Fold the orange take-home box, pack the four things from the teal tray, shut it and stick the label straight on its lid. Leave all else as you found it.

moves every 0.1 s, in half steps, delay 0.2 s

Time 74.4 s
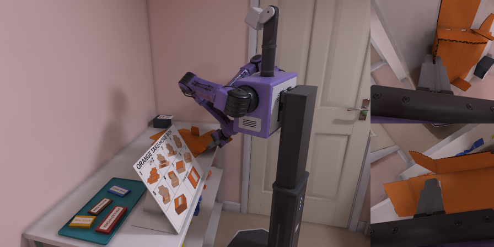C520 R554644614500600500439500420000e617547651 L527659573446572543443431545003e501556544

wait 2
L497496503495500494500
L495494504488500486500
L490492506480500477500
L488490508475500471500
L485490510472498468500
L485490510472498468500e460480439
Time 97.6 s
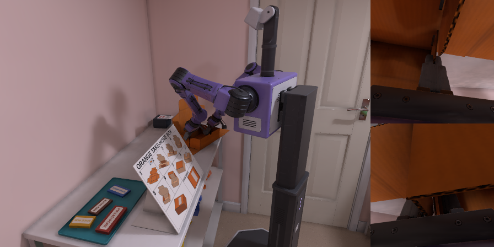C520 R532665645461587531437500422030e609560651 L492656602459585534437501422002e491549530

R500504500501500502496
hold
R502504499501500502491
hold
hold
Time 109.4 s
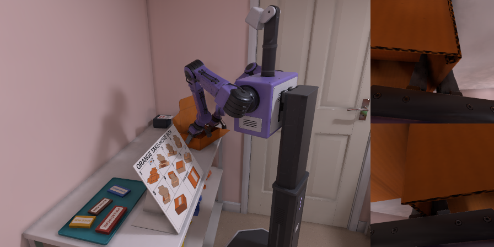C520 R531666645461587531437500422006e608560651 L497661599455586525437490423020e508542544

L495532497
L496524498
L496524498493498504505
hold
hold
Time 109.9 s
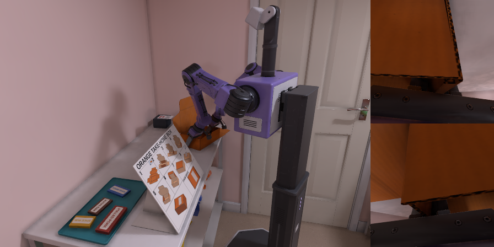C520 R532666645461587531437500422006e609560651 L497664598455586525437489423018e505546544

hold
L494520502
hold
hold
hold
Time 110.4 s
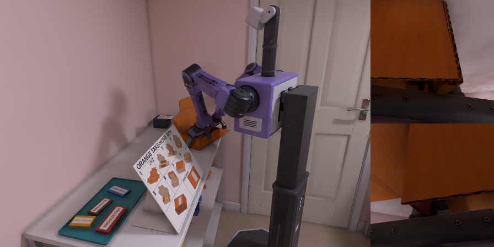C520 R532666645461587531437500422006e609560651 L497665598456587522437487423023e505547544

L498502510514498495500
L502486517524498487500
L500482516522500489500
hold
hold
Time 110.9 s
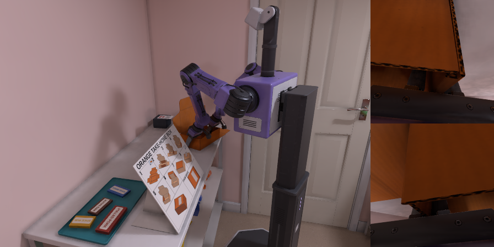C520 R532666645461587531437500422006e609560651 L497664599461587529437498422023e503545542

hold
hold
L501502502500500500477
hold
hold
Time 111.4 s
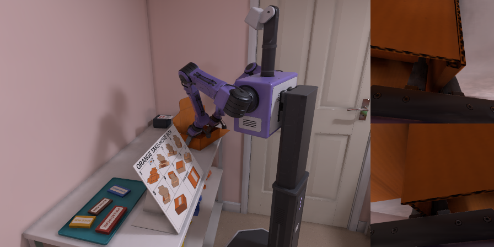C520 R531666645461587531437500422006e609560651 L497663600462587532437500423023e502544540

L503500503
R497506500500500500518
hold
hold
hold
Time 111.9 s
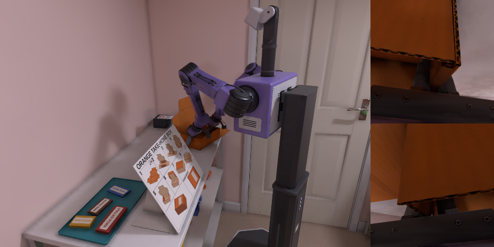C520 R531666645461587531437500422024e609560651 L497663600461587532437500422013e502544540

hold
hold
R500500500
R508484493
R518462487
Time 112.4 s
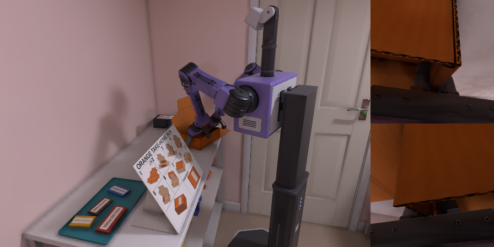C520 R531666645462587530437500422024e609560651 L497663600461587532437500422013e502544540

R527440479
R533428474 L499500498
R536422471 L492500491500498500500
R533426474 L483500480500496500500
R514444488495498494500e530466495 L471500464500494500500
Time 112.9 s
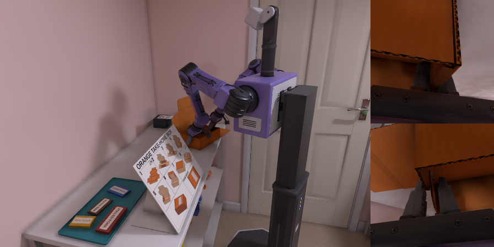C520 R537655641461587531437500422024e615554652 L497663600462587532437500422013e502544540

R494466505489494488500 L459500451500492500500
R474486522486492483500 L449502438500490500500
R462498533483492483500 L441502432500490500500
R455502537481492482500 L437502428500490500500
R456504538480492483500 L438500426498488501500
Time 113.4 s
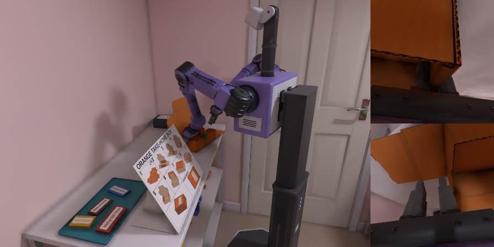C520 R537645641467591524440499420024e620546651 L489663590460587530441501419013e497543535

R463506537480492483500 L444500432500488500500
R469510538480492483476 L450500440500490500500
R479518537480492483500 L463500455498494501500
R486524536480492483500 L475500469500496500500
R496530532481492485500e477550504 L486500483502496499500
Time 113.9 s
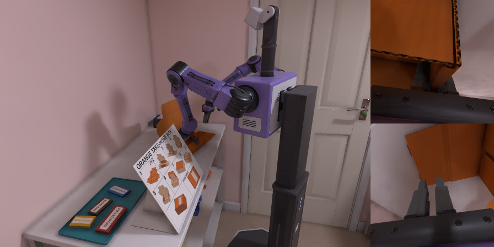C520 R528647650479598507445494417001e612548650 L475663574458587527448501415013e489541523

R504532531484492485500e479550503 L493500492506498498500
R510532526485492486500 L497500497509500495500
R511528522488494489500 L499500498510500494500
R508518512 L499500498509500495500
hold
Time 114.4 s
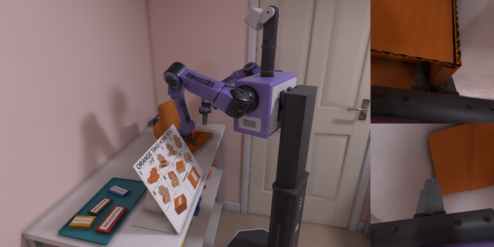C520 R528654657492599491449489415000e606559650 L473663571459587529449505414013e486541517

L502500499503500497500
hold
hold
hold
hold
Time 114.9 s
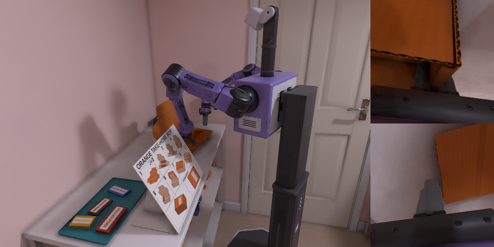C520 R529655658494599490450488414000e605561650 L473663571461586532450509414013e484542513

hold
hold
R500500500 L502500499
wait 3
R502520499
R502542496499500498500
R502556496
R502554496498502501500
R496534490
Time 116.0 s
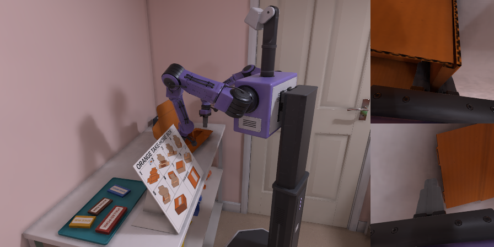C520 R529660658494599489450488414000e604563650 L473663570461586532449509414013e484542513

R494512484
R492496485
R495490491
R497488497498500501500 L500500500498500501500
R499486498494500502500 L500500500495500504500
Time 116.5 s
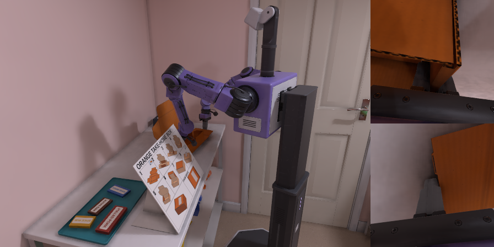C520 R528665655493599489449487415000e602566649 L473663571461586532449509414013e484542513

R497478497493500504500 L501500502493500504500
R495468491493500504500e517498507 L501500502491500505500
R489456481493500504500e517486504 L503500503493500504500
R483446472493500504500e510480502 L503500503494500502500
R477434462 L501500502497500503500
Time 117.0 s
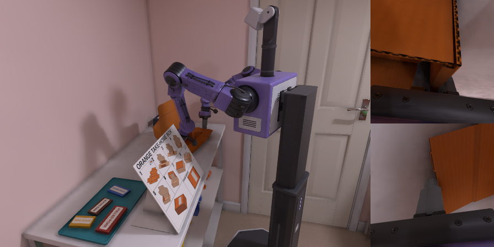C520 R527661655491599485449483415000e604565650 L473663571459587528449503414013e486541517

R472426453
R464424438
R458426428500500500514
R453434422e469464479
R453448422498500501532
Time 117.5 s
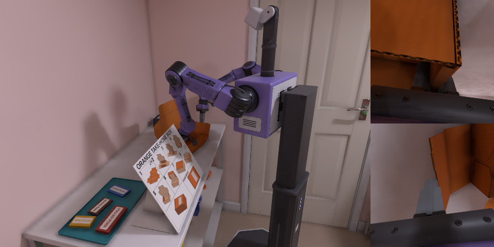C520 R521644644490598483450480416000e604557649 L473663571457587525450500414013e488541519

R457468429
R462486438498500501533
R469508450
R476520460500500500500
R487520476
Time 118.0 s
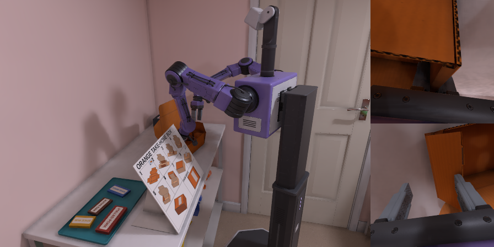C520 R512635629489598482450479416074e596550644 L473663571457587525450500414013e488541519

hold
hold
hold
L501500502500500500500
hold
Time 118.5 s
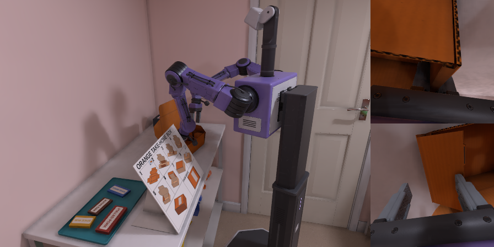C520 R509638624489598482450479416076e591551642 L473663571457587525449500414013e488541519

R497504497500500500504 L498500501
R487516482e483512493
R480532467500498500512e470522487
R481540472e470524487
R490542485e479524492
R496540495498500501500e492526499
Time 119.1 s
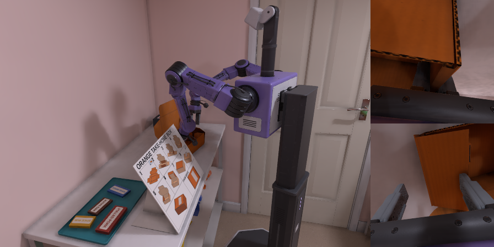C520 R506641620489598481450479416090e589553641 L473663571457587526449500414013e488541519

R499540496494500502500
R500532497
R500522497
R502512499
hold
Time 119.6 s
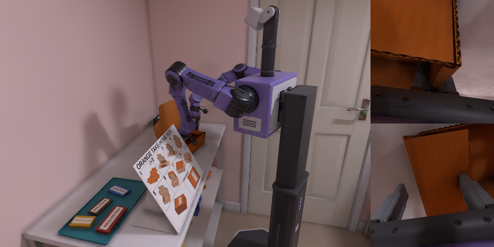C520 R505650618488597479451476416090e586559640 L473663571457587526449500414013e488541519

hold
R500500500500500500467
hold
hold
hold
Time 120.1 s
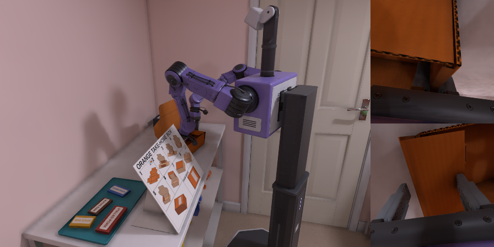C520 R505650618488597479451475416067e586560640 L473663571457587526449500414013e488541519

R499504498
R492504488503500503500 L500500500
R484504479507500508493
R484508482516500512500
R489512494524502516492
R495514504528502520500e492462485
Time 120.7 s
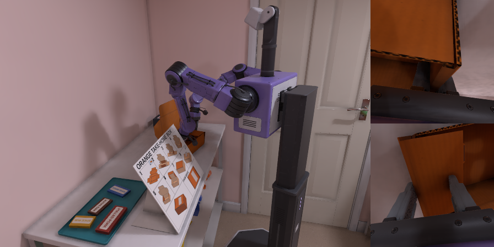C520 R504651616486597480451476416051e585559640 L473663571457587525449500414013e488541519

R499518511531502523493e490456479
R499522514534504524500e478454466
R498526515537504521496e464454449
R496524511536506519500
R498522510533508516500
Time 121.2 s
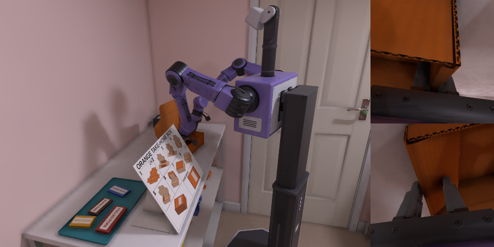C520 R503653617470595503452487413037e583550635 L473663571457587525450500413013e488541519

R500526506523506514500
R500532506513502512500
R501530504
R501522504501500502495
R504512507505502496500
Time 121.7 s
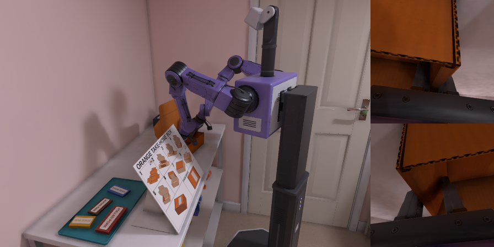C520 R502659618458587524450500414035e575546625 L473663571457587525450500413013e488541519

R505508509509502495491
R506504513513500494500
R509504516516500491490
R509504519519502489500
R508506515521502487500
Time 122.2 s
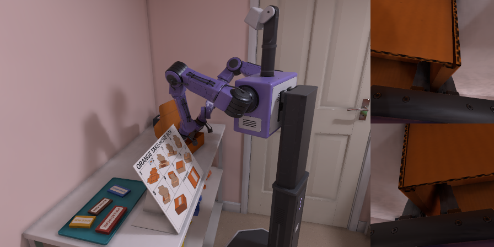C520 R503662619458587527450502414025e574548625 L473663571457587526450500414013e488541519

R506506513
hold
hold
R502516509506502495497
R502524509
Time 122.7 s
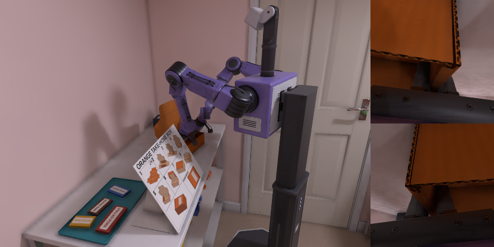C520 R504661621461586533450511414018e572547622 L473663571457587526450500414013e488541520

R502532509
R504534510
R505534509
R506532510
hold
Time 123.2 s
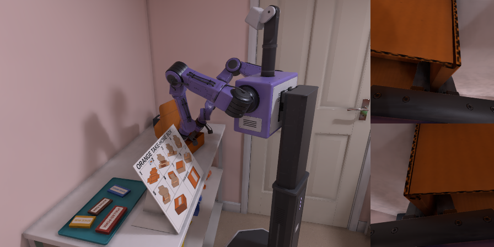C520 R504663621461586534450511414018e571549621 L474663571457587525450500413013e488541520

R505526509505502496514
R504524510505502496505
hold
hold
hold
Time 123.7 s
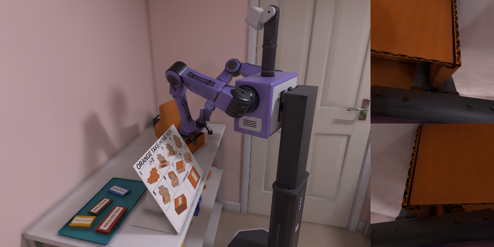C520 R504665621463587534450512414032e570550621 L474663571457587525450500413013e488541520

hold
hold
R498518507
hold
R498520507
hold
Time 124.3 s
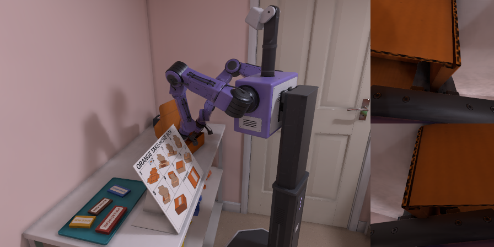C520 R504665621464587534450513414023e570550621 L474663571457587525450500413013e488541520

hold
R497504503495500510500 L500502503500502500514
R495486497486500515500 L501502504500502500511
R501452492482500513500
R511414488484500506500 L504494502
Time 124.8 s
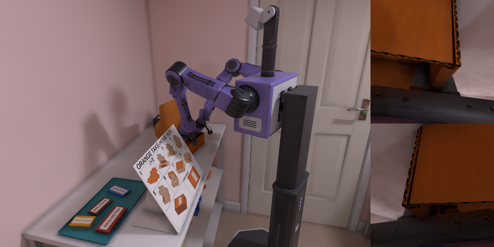C520 R504665621463587532450510414023e570550621 L474663571457587525450500414025e488541520

R528390486486500496500e555412511 L512470495497500497500
R542388487489500488537e565412510 L516442488496500493500
R567404500487504482500e576428524 L522416486494500490500
R591426516484508479500e588446537 L527402485492500488500
R610448531483512478500e599464549 L527394482491498487500
